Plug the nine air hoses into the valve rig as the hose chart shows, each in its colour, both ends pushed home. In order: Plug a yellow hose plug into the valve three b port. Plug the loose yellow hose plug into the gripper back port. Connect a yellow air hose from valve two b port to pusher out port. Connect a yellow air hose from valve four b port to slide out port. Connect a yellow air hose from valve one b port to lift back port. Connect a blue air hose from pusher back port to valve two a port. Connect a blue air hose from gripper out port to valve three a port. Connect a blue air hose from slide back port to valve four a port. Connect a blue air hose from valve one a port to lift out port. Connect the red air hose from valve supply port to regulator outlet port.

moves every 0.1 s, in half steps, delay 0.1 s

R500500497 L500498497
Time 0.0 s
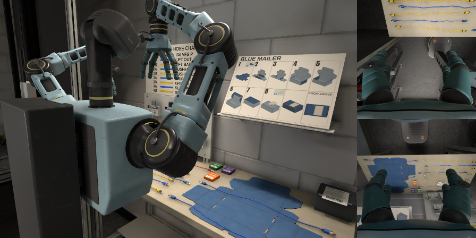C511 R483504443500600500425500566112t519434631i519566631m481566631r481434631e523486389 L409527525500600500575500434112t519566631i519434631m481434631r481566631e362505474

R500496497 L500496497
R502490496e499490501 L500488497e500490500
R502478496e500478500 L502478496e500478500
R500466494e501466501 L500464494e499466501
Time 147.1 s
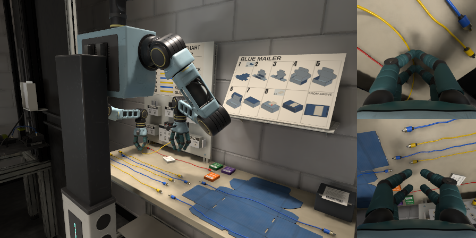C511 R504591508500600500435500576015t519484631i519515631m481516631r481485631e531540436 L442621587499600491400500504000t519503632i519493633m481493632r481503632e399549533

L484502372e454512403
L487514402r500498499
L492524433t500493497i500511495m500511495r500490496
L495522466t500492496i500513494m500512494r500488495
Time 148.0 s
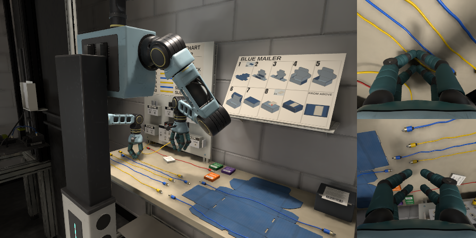C511 R504591508500600500435500576015t519484631i519515631m481516631r481485631e531540436 L439625564499600490400500504000t519505631i519494632m481494632r481505632e390552514

Li500516492
Lt500499498i500507495m500507495r500494496
L500498500t500517501i500487500m500487500r500514500
Lt500525501i500472500m500472500r500529500
Lt500527500i500471500m500471500r500529500
Lt500518499
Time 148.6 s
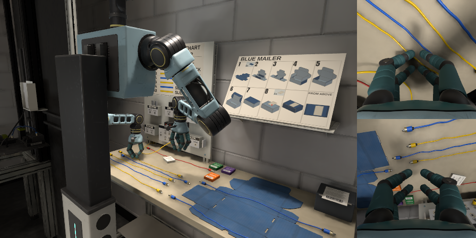C511 R504591508500600500435500576015t519484631i519515631m481516631r481485631e531540436 L439625564499600490400500504018t519519632i519484632m481484632r481516632e390552514

hold
hold
L499458499
L500416497r500501500
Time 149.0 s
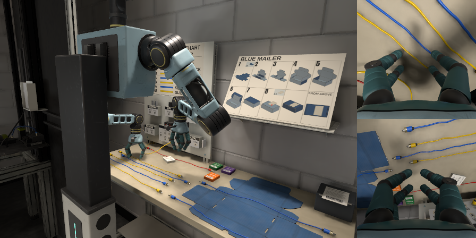C511 R504591508500600500435500576015t519484631i519515631m481516631r481485631e531540436 L439625564499600490400500504056t519536631i519464631m481464631r481536631e390552514

L499388496
L497394497
L497428497
hold
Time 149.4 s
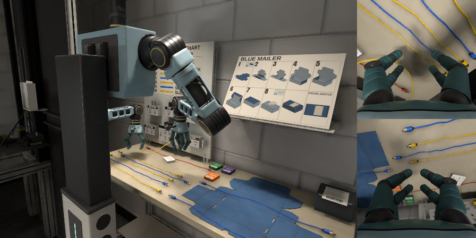C511 R504591507500600500435500576015t519484631i519515631m481516631r481485631e531540436 L439608563500600491400500504056t519537631i519464631m481464631r481536631e387552513

hold
L500496500
hold
L500500506t500494500i500506500m500506500r500494500
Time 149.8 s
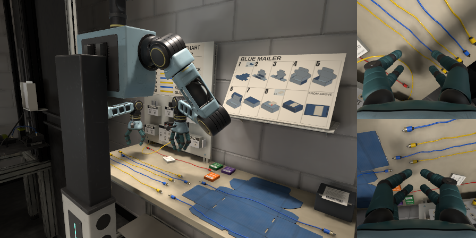C511 R504591508500600500435500576015t519484631i519515631m481516631r481485631e531540436 L439604564499600490400500504056t519537631i519464631m481464631r481536631e387552514

L503510541500504500500t500488500i500512500m500512500r500488500
L506524585500508500500t500488500i500512500m500512500r500488500
L508534628500510500500t500488500i500512500m500512500r500488500e550492596
L509538649501510499500t500489500i500512500m500512500r500488500e559482609
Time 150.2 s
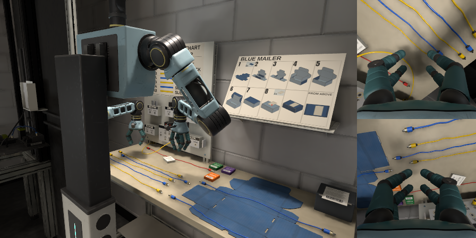C511 R504591507501600500435500576015t519484631i519515631m481516631r481485631e531540436 L440606570499599490400499506038t519527631i519473631m481472631r481527631e389552519

L508534644501510499500t500496499i500507498m500507498r500493498e561474608
L508528622501510499500t500496500i500504500m500504500r500496500
L504516576t500496499i500506498m500506498r500494498
L502504534504504499500t500490497i500514495m500514495r500486495
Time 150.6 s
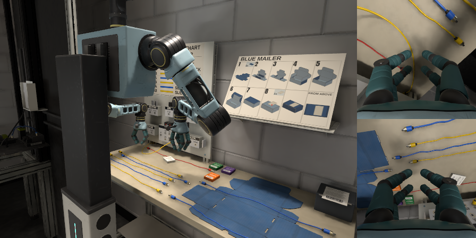C511 R504591508500600500435500576015t519484631i519515631m481516631r481485631e531540436 L441613595498599488401500512019t519518631i519483630m481482630r481517630e400548538

Lt500498499i500503499m500503499r500497499
Lt500495498i500508497m500509497r500492497
Lt500504502i500494503m500494503r500506503
Li500494503r500506503
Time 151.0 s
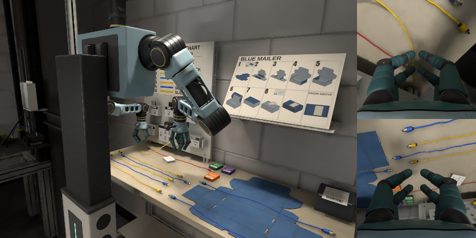C511 R504591507501600500435500576015t519484631i519515631m481516631r481485631e531540436 L442614599499599490401500514005t519512629i519491628m481490628r481510628e401546541

hold
L500500500t500502501
L501500499
L501500499
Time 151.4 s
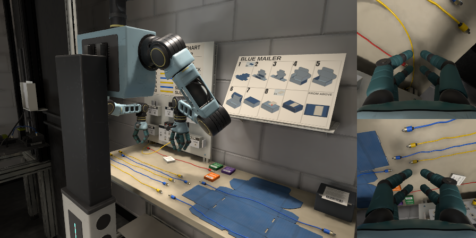C511 R504591508500600500435500576015t519484631i519515631m481516631r481485631e531540436 L442614600499600490401500514014t519515631i519485631m481485631r481515631e401546541

hold
hold
L507532499500494500500
L514562498500490500500
L514572498500490500500
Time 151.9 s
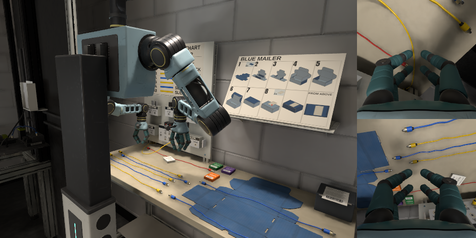C511 R504591508501600500435500576015t519484631i519515631m481516631r481485631e531540436 L442615600499600490401500513014t519515631i519485631m481485631r481515631e402546542

L509558497
L503534497
hold
hold
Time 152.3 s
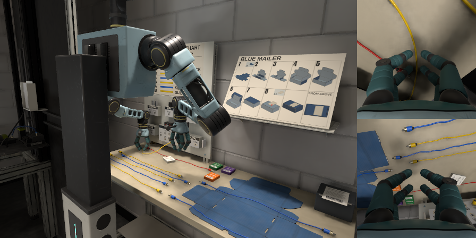C511 R504591508500600500435500576015t519484631i519515631m481516631r481485631e531540436 L444626600499599490400500509014t519515631i519485631m481485631r481515631e408544544

hold
hold
Lt500495500i500504500m500504500r500496500
hold
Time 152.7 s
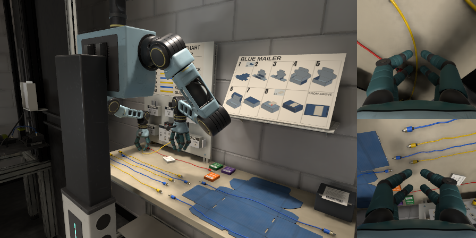C511 R504591507500600500435500576015t519484631i519515631m481516631r481485631e531540436 L444626600499600491400500509014t519515631i519485631m481485631r481515631e408544544

Lt500495500i500504500
Lt500495500i500504500m500504500r500495500
Lt500495500i500504500m500504500
Lt500495500i500504500m500504500r500495500
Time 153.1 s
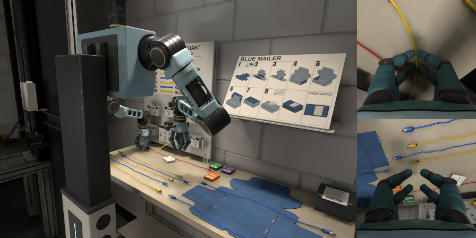C511 R504591507501600500435500576015t519484631i519515631m481516631r481485631e531540436 L444626600499600491400500508003t519509631i519490631m481489631r481514631e408544544

Li500505500m500504500r500500499
Lm500504500r500500499
Lt500498499i500502499m500501499r500497499
Lt500494498i500507497m500505498r500491498
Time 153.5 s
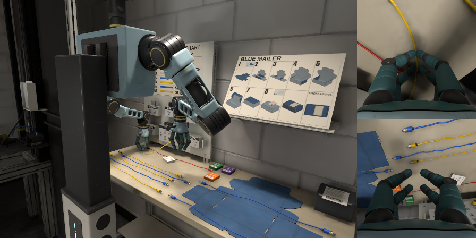C511 R504591507500600500435500576015t519484631i519515631m481516631r481485631e531540436 L444626600499600491400500508000t519506632i519492632m481494631r481515631e408544544

Lt500491496i500511494m500509496r500486496
Lt500491495i500513493m500510495r500485495
L500502494t500491496m500509496
L495502480i500513494
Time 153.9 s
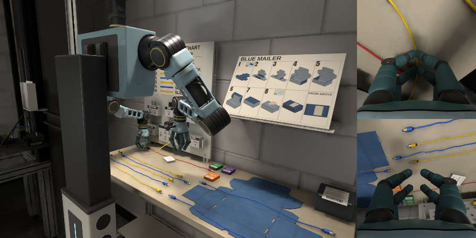C511 R504591508501600500435500576015t519484631i519515631m481516631r481485631e531540436 L444627600499600490400500508000t519504631i519493631m481497629r481509630e408544544

L491502462
L486500442
L482500429
L481500425
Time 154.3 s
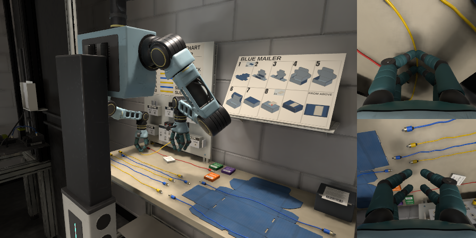C511 R504591508500600500435500576015t519484631i519515631m481516631r481485631e531540436 L443627594499600491400500509000t519504631i519493631m481496630r481508630e404547539

L482500426
L485500420
L485500415
L485500418
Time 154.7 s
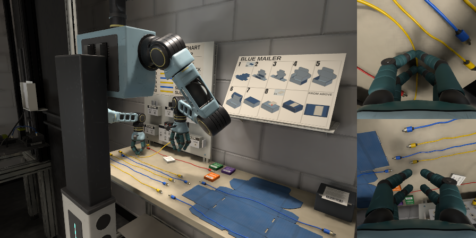C511 R504591508500600500435500576015t519484631i519515631m481516631r481485631e531540436 L440627580499600491400500509000t519504631i519493631m481496630r481508630e396551528

L488500432
L491500456
hold
L499502493
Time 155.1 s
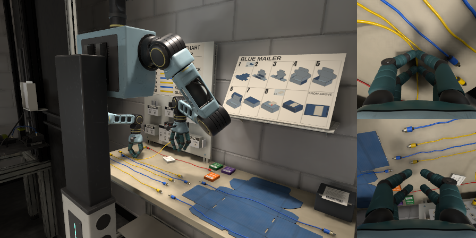C511 R504591507500600500435500576015t519484631i519515631m481516631r481485631e531540436 L438627570499600491400500508000t519504631i519493631m481496630r481508630e390552519

hold
hold
hold
hold
hold
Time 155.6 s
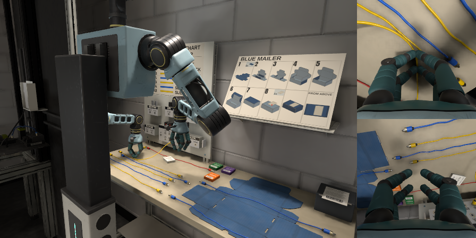C511 R504591507500600500435500576015t519484631i519515631m481516631r481485631e531540436 L438627570499600490400500508000t519504631i519493631m481496630r481508630e390552519

hold
L499502484
L499502470
L500502459
L500502459
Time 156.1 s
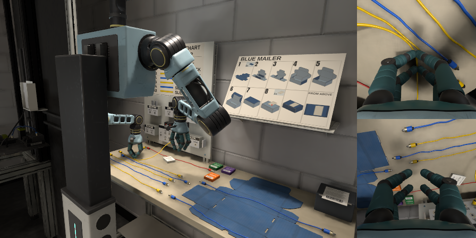C511 R504591508500600500435500576015t519484631i519515631m481516631r481485631e531540436 L438627567499600491400500509000t519504631i519493631m481496630r481508630e390552518

L499500470e499500479
hold
hold
hold
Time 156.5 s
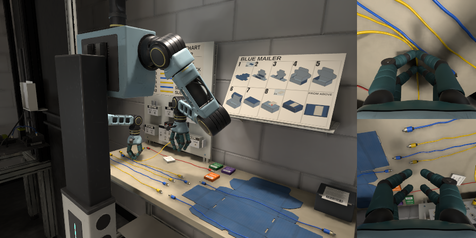C511 R504591507500600500435500576015t519484631i519515631m481516631r481485631e531540436 L438627563499600490400500508000t519504631i519493631m481496630r481508630e389552514

hold
hold
Lt500496497i500508496m500504497r500494497
L500498497t500505499i500499499m500495500r500502500
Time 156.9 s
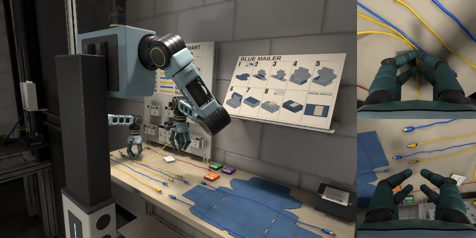C511 R504591508500600500435500576015t519484631i519515631m481516631r481485631e531540436 L438627563499600490400500508000t519504631i519493631m481496630r481508630e389552513

L500492497t500511500i500493500m500489501r500507501
L499470499i500492501m500489502r500508502
L498450507500504500500t500507501i500493501
L498444538500518500500m500497500r500503500
